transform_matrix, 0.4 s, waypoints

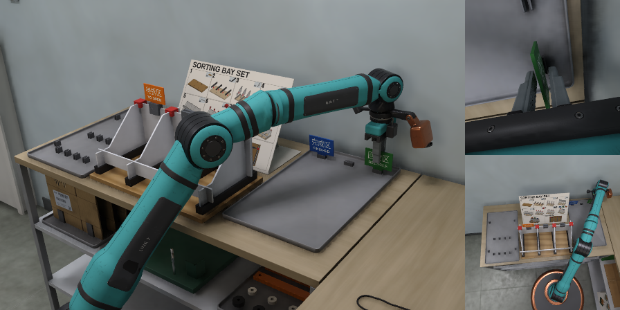R 796 -570 58, 0 0 -100, 98 -19 0, 19. Base. Camera -730 -896 827, 79 42 -44, 45 -89 -5
matrix: 0.187 0.982 0.002 0.796 0.982 -0.187 -0.002 -0.570 -0.002 0.002 -1.000 0.058; gripper: 0.019
base: 0.000 0.000 0.000

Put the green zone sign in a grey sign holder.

matrix: 0.187 0.982 0.002 0.796 0.982 -0.187 -0.002 -0.571 -0.002 0.002 -1.000 0.058; gripper: 0.000
